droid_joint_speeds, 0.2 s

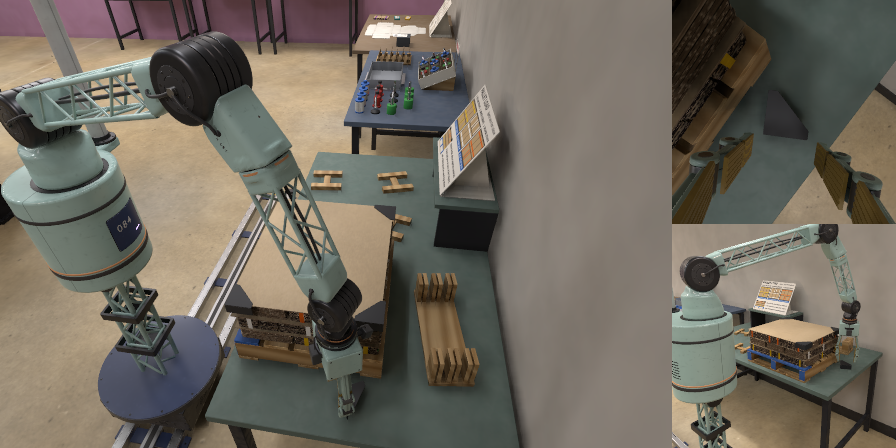R joints 21 70 86 0 24 -49, 832 -305 85, 0 0 -100, 46 -89 0, 89. Torso joints 344. Base. Camera 939 -824 1055, -15 76 -63, 99 17 -3

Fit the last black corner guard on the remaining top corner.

[0.00, 0.02, -0.02, 0.00, -0.01, 0.00, 0.50, 0.000, 0.000, 0.000, 0.00]
